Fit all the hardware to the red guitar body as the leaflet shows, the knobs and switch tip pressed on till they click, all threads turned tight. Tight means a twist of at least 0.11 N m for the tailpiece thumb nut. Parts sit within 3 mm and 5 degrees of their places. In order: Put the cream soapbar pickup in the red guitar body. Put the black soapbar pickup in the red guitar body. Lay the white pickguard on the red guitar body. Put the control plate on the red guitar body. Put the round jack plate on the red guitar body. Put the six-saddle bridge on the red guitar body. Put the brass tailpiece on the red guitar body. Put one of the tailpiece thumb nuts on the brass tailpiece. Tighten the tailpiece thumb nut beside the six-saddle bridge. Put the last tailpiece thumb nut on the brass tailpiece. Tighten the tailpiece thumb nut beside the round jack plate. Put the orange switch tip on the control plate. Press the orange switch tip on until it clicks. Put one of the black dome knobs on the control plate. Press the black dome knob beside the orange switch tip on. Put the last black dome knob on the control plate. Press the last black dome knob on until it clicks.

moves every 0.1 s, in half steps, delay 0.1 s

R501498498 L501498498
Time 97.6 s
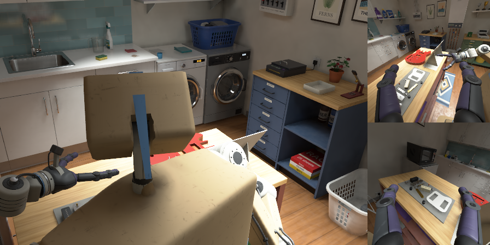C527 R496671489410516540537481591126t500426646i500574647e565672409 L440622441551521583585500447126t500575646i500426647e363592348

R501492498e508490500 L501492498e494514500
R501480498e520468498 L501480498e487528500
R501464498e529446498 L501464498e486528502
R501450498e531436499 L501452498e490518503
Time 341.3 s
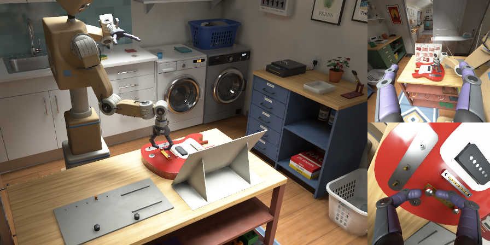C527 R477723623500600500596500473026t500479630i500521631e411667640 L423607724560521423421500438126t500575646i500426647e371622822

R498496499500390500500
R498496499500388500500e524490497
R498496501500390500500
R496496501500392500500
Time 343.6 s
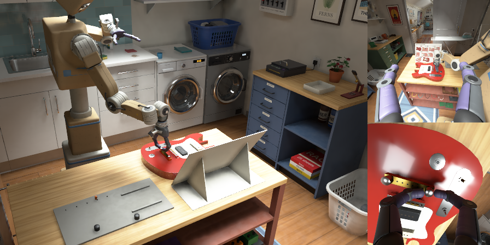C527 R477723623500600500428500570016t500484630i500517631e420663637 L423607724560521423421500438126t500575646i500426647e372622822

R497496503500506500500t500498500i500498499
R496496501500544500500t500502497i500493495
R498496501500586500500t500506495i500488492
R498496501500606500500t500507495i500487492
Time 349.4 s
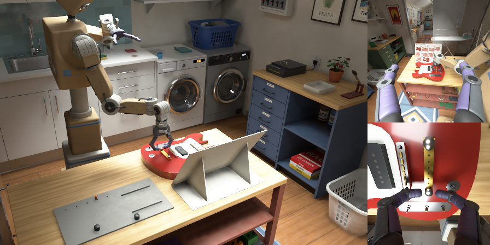C527 R477723623500600500418500443025t500479630i500521631e413666637 L423607724560521423421500438126t500575646i500426647e371622822

R498496501499394498500
R498498501500392500500
R498498501500390500500
R496496501500392500500
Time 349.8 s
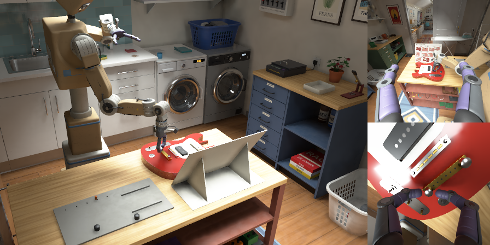C527 R477723623500600500484500401025t500479630i500521631e411666638 L423607724560521423421500438126t500575646i500426647e371622822

R496496499502390499500
R498496499502392499500
R498496501499392498500
R498496501499390498500
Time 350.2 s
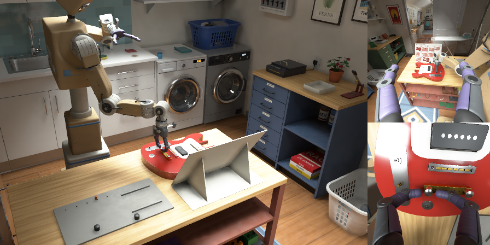C527 R477723623500600500570500428025t500479630i500521631e410667639 L423607724560521423421500438126t500575646i500426647e371622822

R496498501500392500500
R497498503500392500500
R498496501500394500500
R498496499500392500500
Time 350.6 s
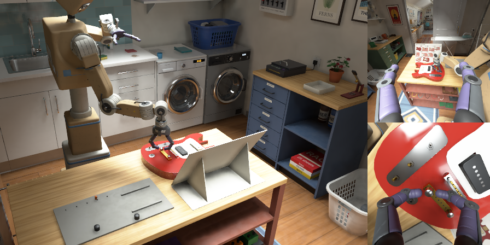C527 R477723623501600500600499491025t500479630i500521631e411667640 L423607724560521423421500438126t500575646i500426647e371622822

R498496499500390500500
R498496501500394500500
R498496501500394500500e527490494
R496496501500392500500
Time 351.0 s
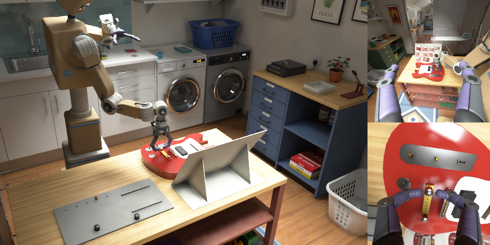C527 R477723623501600500575500566025t500479630i500521631e413666640 L423607724560521423421500438126t500575646i500426647e371622822

R498496501500392500500
R498496501500392500500
R496496501500392500500e518490490
R496496501500392500500e510494493
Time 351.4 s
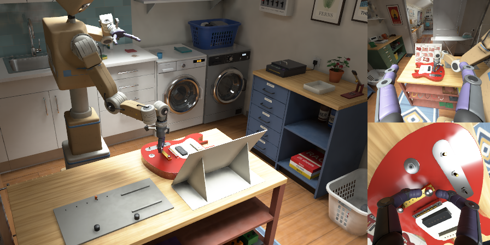C527 R477723623501600500503500600025t500479630i500521631e418664638 L424607724560521423421500438126t500575646i500426647e372622822

R498496501500392500500e503496497
R498496501498398501500e499498498
R496496501498438501500
R496496501500478500500
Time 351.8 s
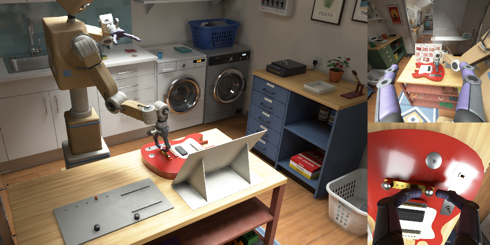C527 R477723623500600500434500575025t500479630i500521631e419663637 L423607724560521423421500438126t500575646i500426647e372622822

hold
hold
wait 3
Rt500505500i500495500
hold
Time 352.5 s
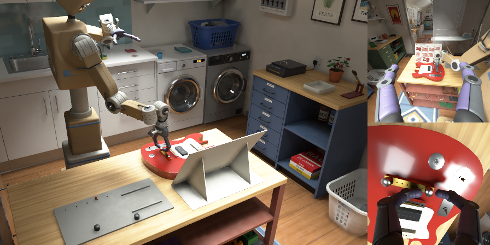C527 R477723623500600500431500572025t500479630i500521631e419663637 L423607724560521423421500438126t500575646i500426647e372622822

Ri500495500
Rt500503500i500495500
Ri500495500
Rt500499499i500497498
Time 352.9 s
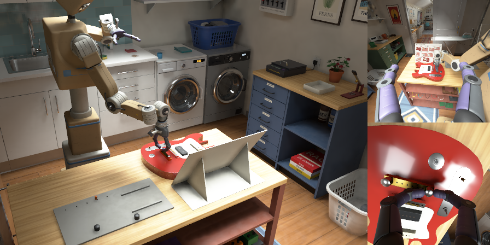C527 R477723623500600500431500572014t500484630i500515631e419663637 L423607724560521423421500438126t500575646i500426647e372622822

Rt500502497i500493495
Rt500506495i500488492
Rt500508495i500487492
R498494501i500487493
Rt500507497
hold
R498494501500524500500i500486493
R498494501500568500500
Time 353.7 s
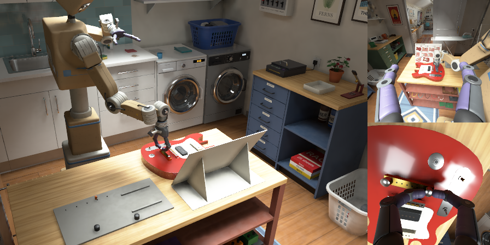C527 R477723623500600500432500574011t500486629i500514630e419663637 L423607724560521423421500438126t500575646i500426647e372622822

R498494501500600500500
R498496501500610500500
R498496501500610500500
R498496501500608500500
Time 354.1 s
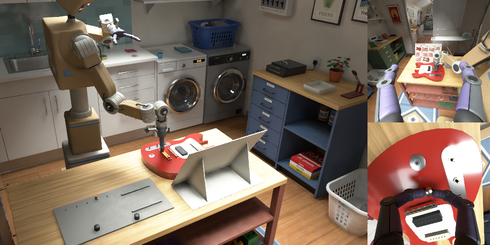C527 R477723623500600500498499600011t500485629i500513631e416665639 L423607724560521423421500438126t500575646i500426647e372622822

R498496499500608500500
R498496499500608500500
R496496501500610500500
R496496501500610500500
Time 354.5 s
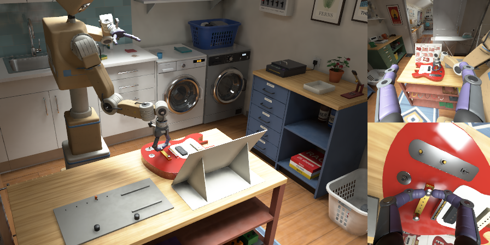C527 R477723623500600501572500570011t500485629i500513631e413666640 L423607725560521423421500438126t500575646i500426647e372622822

R496496501500608500500
R496496501498608501500
R496496501498610501500
R496496501500610500500
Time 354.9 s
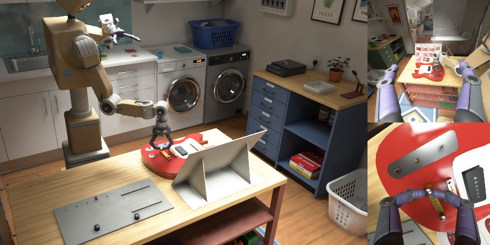C527 R477723623500600500600500495011t500485629i500513631e411667640 L423607724560521423421500438126t500575646i500426647e372622822

R496496501499608498500
R496496501500610500500
R496496501500608500500
R496496501500610500500
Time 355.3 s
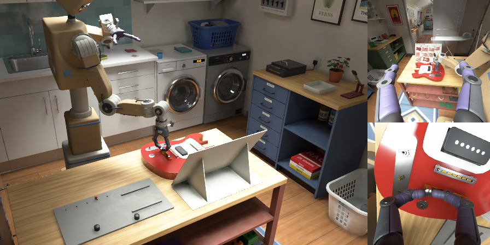C527 R477723623500600501565500424011t500485629i500513631e411667639 L423607724560521423421500438126t500575646i500426647e372622822

R496496501500610500500
R497496503500610500500
R497496503500606500500
R499496502500606500500
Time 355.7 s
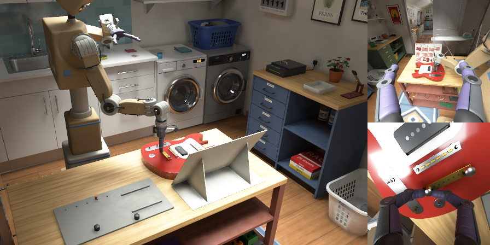C527 R477723623500600501488501401011t500485629i500513631e412666638 L423607724560521423421500438126t500575646i500426647e371622822

R499496502500608500500
R499494502500610500500
R499494502501608502500
R498496501501608502500
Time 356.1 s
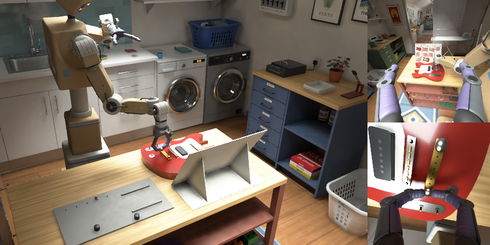C527 R477723623501600501414501449011t500485629i500513631e416664637 L423607724560521423421500438126t500575646i500426647e371622822

R498496501498610501500
R498494501498608501500e517492501
R498494501501610502500e509496501
R498496501501610502500e509496501
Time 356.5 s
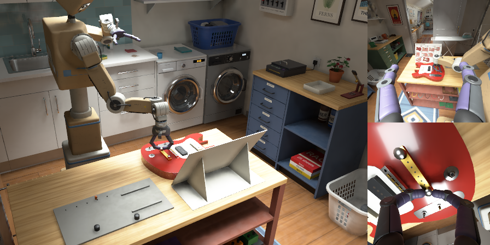C527 R477723623501600500402501518011t500485629i500513631e419663637 L424607724560521423421500438126t500575646i500426647e371622822

R498496501500608500500
R498494501500608500500e516492504
R498494501500586500500
R498496501500540500500
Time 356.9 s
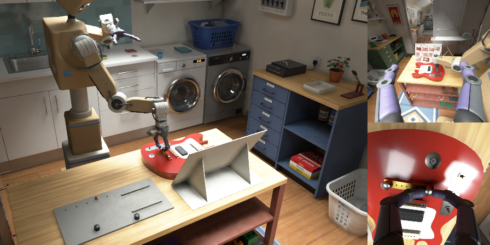C527 R477723623500600500445500583011t500485629i500513631e420662637 L424607724560521423421500438126t500575646i500426647e372622822

R498496501500510500500
Rt500507497i500486491
hold
Rt500504499i500492496
Rt500500499i500499500
Rt500498500i500502500
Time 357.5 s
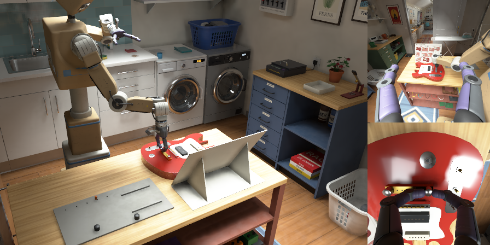C527 R477723623500600500453500588012t500485630i500513631e421662637 L423607724560521423421500438126t500575646i500426647e372622822

Rt500496500i500504500
Rt500494500i500507499
Ri500507499
Rt500498500i500504500
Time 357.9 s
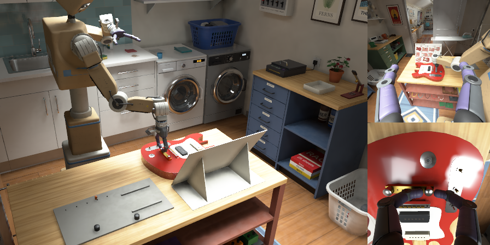C527 R477723623500600500453500588022t500480630i500518631e421662637 L424607724560521423421500438126t500575646i500426647e371622822

Ri500501500
R496496501500476500500
R496496501500432500500
R496496501500402500500
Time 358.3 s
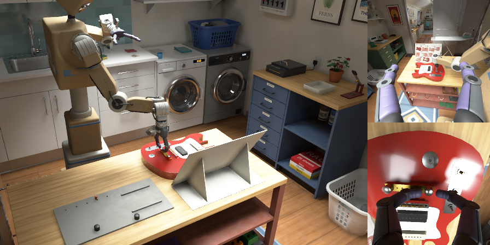C527 R477723623500600500442500581025t500479630i500521631e421662637 L423607724560521423421500438126t500575646i500426647e372622822

R496496501500392500500
R498496501499392498500
R498496501499392498500
R496496499499394498500
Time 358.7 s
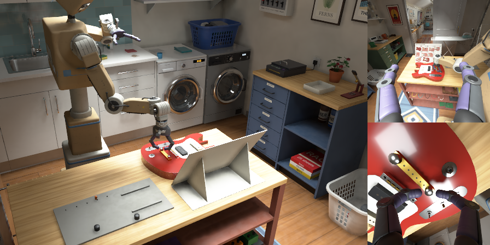C527 R477723623500600500400500505025t500479630i500521631e416664636 L423607724560521423421500438126t500575646i500426647e372622822

R496496499502392499500
R498496501502394499500
R498496501499392498500
R496498501499392498500
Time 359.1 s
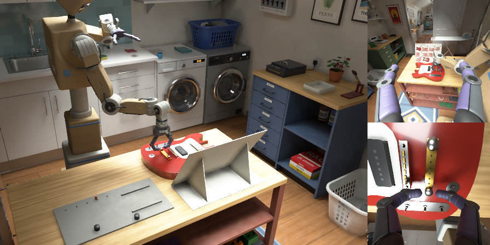C527 R477723623500600500422500438025t500479630i500521631e413666637 L423607724560521423421500438126t500575646i500426647e371622822

R496496501499394498500
R498496501501394498500
R498496501502394499500
R498496501500392500500
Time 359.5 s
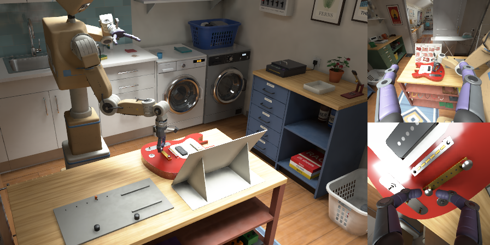C527 R477723623500600500490500400025t500479630i500521631e411667638 L423607724560521423421500438126t500575646i500426647e371622822

R498496501500390500500
R496498501500392500500
R496498501499392498500
R498496499501394498500
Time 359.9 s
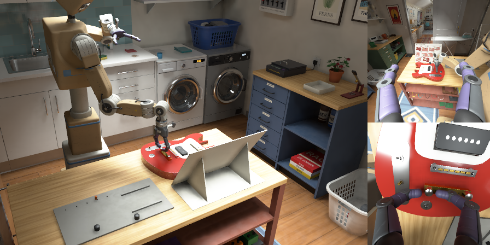C527 R477723623500600500573500432025t500479630i500521631e410667639 L423607724560521423421500438126t500575646i500426647e371622822

R498496501500390500500
R498496501500392500500
R498496501500392500500
R496498501500394500500
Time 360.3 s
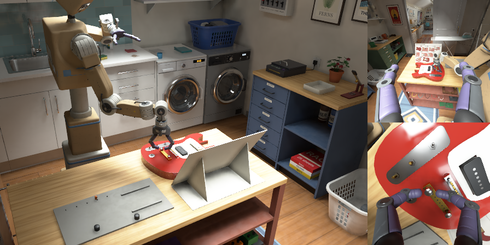C527 R477723623501600500600499497025t500479630i500521631e411667640 L423607724560521423421500438126t500575646i500426647e371622822

R496496501500394500500e522492497
R498496501500394500500
R498496501500392500500
R498496501500394500500
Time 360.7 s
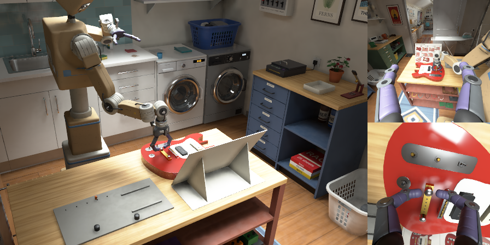C527 R477723623501600500571500570025t500479630i500521631e415665640 L423607724560521423421500438126t500575646i500426647e372622822

R498496499500392500500
R498496501500392500500
R496496501500394500500e516490491
R496496501500390500500e507496496
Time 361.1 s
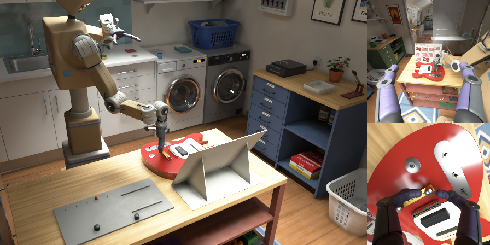C527 R477723623501600500498500600025t500479630i500521631e418663638 L423607724560521423421500438126t500575646i500426647e372622822

R496496501500394500500e503498497
R496496501498394501500e502500499
R498496501498392501500e501500498
R496496501500416500500
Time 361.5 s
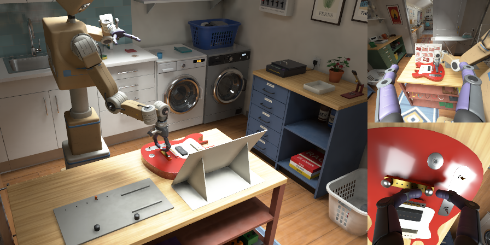C527 R477723623500600500420500559025t500479630i500521631e419663637 L423607724560521423421500438126t500575646i500426647e372622822

R496496501500460500500
hold
hold
hold
hold
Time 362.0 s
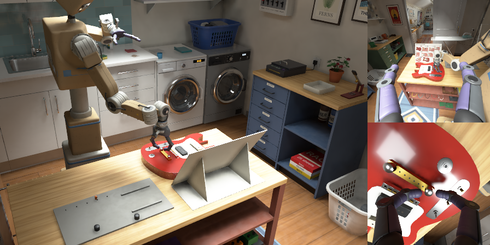C527 R477723623500600500410500544025t500479630i500521631e420663637 L423607724560521423421500438126t500575646i500426647e372622822

hold
Rt500505500i500495500
R498496499
Ri500495500
Rt500503500i500495500
R496496501i500495500
